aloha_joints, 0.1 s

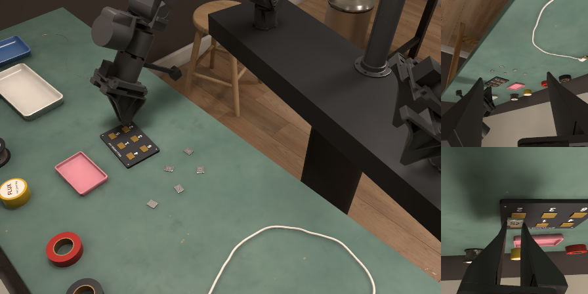R joints 16 32 99 12 91 11, 536 -157 30, 59 15 -79, -11 99 10, 17. L joints -17 -32 120 72 60 -50, 247 300 201, 44 -39 -81, 62 78 -4, 75. Camera 722 545 667, -36 -59 -72, -85 53 -1
[-0.305, -0.557, 2.088, 1.258, 1.045, -0.869, 1.00, 0.283, 0.552, 1.730, 0.207, 1.593, 0.194, 0.23]

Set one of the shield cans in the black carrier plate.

[-0.305, -0.557, 2.088, 1.258, 1.045, -0.869, 1.00, 0.288, 0.563, 1.745, 0.178, 1.591, 0.184, 0.20]
